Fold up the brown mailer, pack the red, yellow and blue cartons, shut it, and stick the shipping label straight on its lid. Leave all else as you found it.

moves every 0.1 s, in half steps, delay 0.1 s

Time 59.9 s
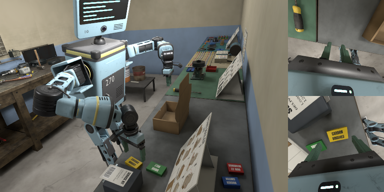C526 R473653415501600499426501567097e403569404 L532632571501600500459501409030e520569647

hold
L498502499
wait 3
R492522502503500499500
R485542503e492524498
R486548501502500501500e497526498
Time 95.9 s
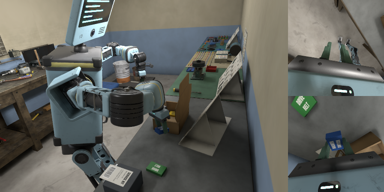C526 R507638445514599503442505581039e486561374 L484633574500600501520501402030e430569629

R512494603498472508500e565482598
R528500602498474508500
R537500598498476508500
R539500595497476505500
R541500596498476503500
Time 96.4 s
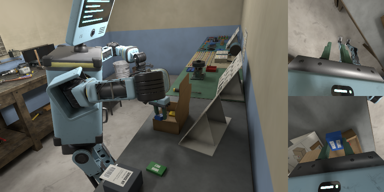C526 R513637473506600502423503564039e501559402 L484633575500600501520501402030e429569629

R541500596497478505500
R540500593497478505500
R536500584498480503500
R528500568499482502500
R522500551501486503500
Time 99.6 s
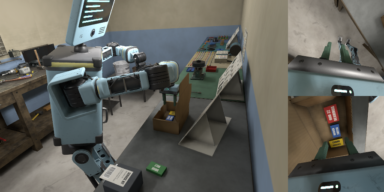C526 R527632504500600505411498545054e506560428 L484633575500600500520500402030e429569629

R495396488520508502500
R495398488520508502497
R494398490520508502500
R495396488521508503500
R500398484521510503500
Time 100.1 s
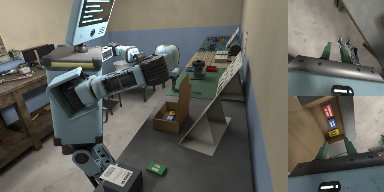C526 R525604501500597524414488550051e502551414 L484633575500600501520500402030e429569629

R512402479524510502500e480474450
R533416470529512502500
R555434459531514501497
R575464452530512503500
R584488451529512502500
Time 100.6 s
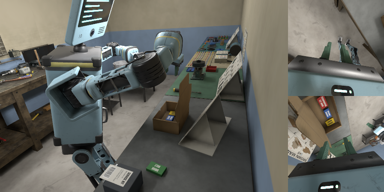C526 R533582493503588547420473554048e498551399 L484633575500600501520500402030e429569629

R589506451529512502500
R590512454527510501500
R589522455522510501500
R589530455521510500497
R587536459518508501500
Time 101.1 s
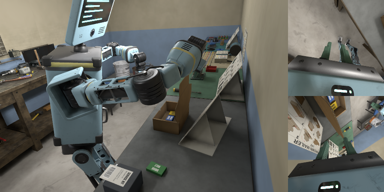C526 R555584480507576565426460554048e498560393 L484633575500600501520501402030e429569629

R586540461516506500500
R580540467516506500500
R573540467513506501500
R558534473511506501500
R545524481509504500500
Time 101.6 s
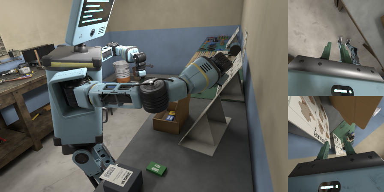C526 R579595469511564576429451551045e502572401 L484633575500600501520501402030e429569629

R525512491
hold
hold
hold
R500526500
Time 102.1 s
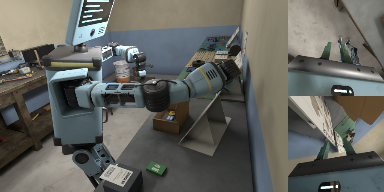C526 R583597467512562578430450551045e503573404 L484633575500600501520501402030e429569629

R500552500
R500562500
R500552500
R500542500
R500532500
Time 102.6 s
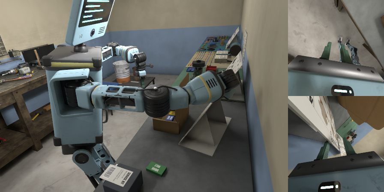C526 R583609467512562577430450551045e503578403 L484633575500600501520501402030e429569629

R500516500
hold
R500500500
R500500500500500500460
R500500500500500500460
R500500500500500500460
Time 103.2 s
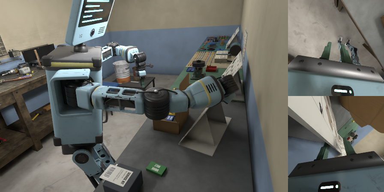C526 R583613467512562577430450551037e503581403 L484633575500600501520501402030e429569629

R500500500500500500470
hold
hold
hold
hold
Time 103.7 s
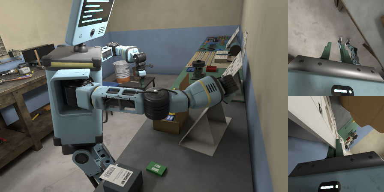C526 R583613467512562577430450551003e503581403 L484633575500600501520501402030e429569629

R499478497
R496460491
R483458468500498500500e488476459
R468478441502496501500e478488437
R464492425502496501500
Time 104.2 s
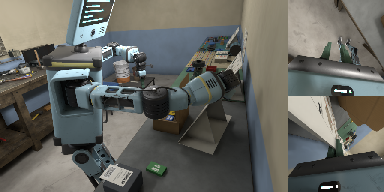C526 R579607460511563577430450550003e500577395 L484633575500600500520500402030e430569629

R464492425503494499500
R463500427500494500500
R464500430500494500500
R463498427500494500500
R464500425502494501500
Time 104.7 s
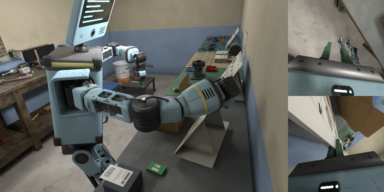C526 R570606442508562578427451547003e493578382 L484633575500600501520500402030e429569629

R464498425
R465500428501496503500
R465500428499494502500
R465500428500494500500
R465498428500496500500
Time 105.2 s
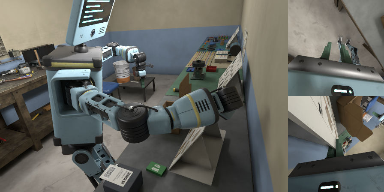C526 R559606420503562578425450543003e482578368 L484633575500600500520500402030e429569629

R463498427502496501500
R463500427502494501500
R463500427500494500500
R465498428500494500500
R466498426
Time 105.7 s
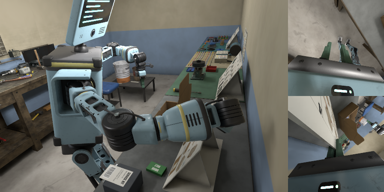C526 R549606400500562578422451539003e473578361 L484633575500600501520500402030e429569629

R465500428501496503500
R465502428499494502500
R469514437500494500500
R475526450
R484532471
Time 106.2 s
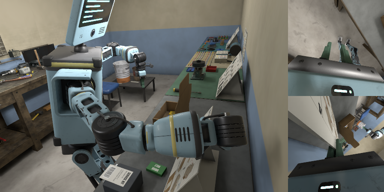C526 R541608384496562578421450536003e469577358 L484633575500600501520500402030e429569629

R496530491
R500520500
hold
hold
hold
R499502502500498500540
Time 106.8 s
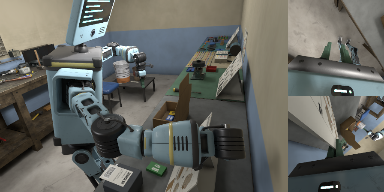C526 R540613381496562578421450536003e468579357 L484633575500600501520500402030e429569629

R499502502500498500540
R499502502500500500535
R500500500
Re500492500
hold
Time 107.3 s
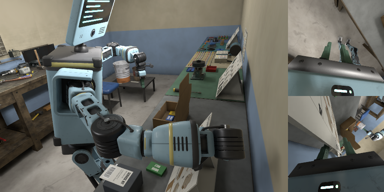C526 R540613382496562578421450536044e468579357 L484633575500600501520501402030e429569629

R500482500
R500458500499500502500
R500434500
R500426500
R500430500
